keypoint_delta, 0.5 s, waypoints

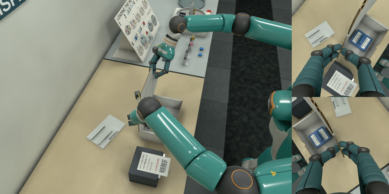R 44 744 799, -37 87 -33, -66 0 75, 0, tips 0 -9 145, 12 5 145, -12 10 147. L -25 745 550, -15 86 48, 96 1 29, 0, tips 0 9 145, 12 -5 145, -12 -11 148. Base. Camera 925, 0 75 66, 100 0 0

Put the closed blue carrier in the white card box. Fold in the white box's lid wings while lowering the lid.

R521500472469499535482500542t500507497i500498500m500489496 L531499513458500487464500474t500491496i500504498m500511496
